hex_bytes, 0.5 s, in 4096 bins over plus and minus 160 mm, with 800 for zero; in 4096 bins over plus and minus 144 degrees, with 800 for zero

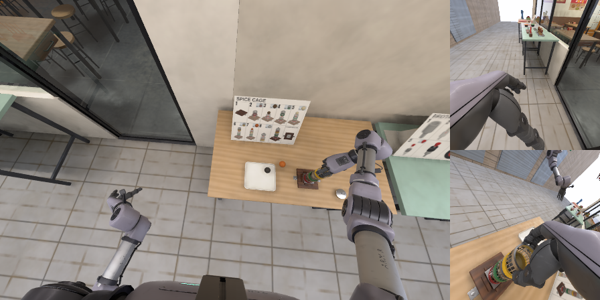R 506 766 180, -1 100 0, -94 0 -34, 51, tips 15 13 124, 23 79 125, 5 79 125, -12 43 56, -28 41 51. L -466 765 83, -1 82 58, 98 -10 15, 96, tips 15 12 123, 26 -105 124, 5 -106 125, -16 -106 122, -40 -102 103. Base. Camera 963, 0 93 36, 100 0 0

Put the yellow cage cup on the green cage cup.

80080A85180480182BA0B800800800800800800800800800800800800800800800800800800800800800000800800800800800800800800800800800800800800800800800800
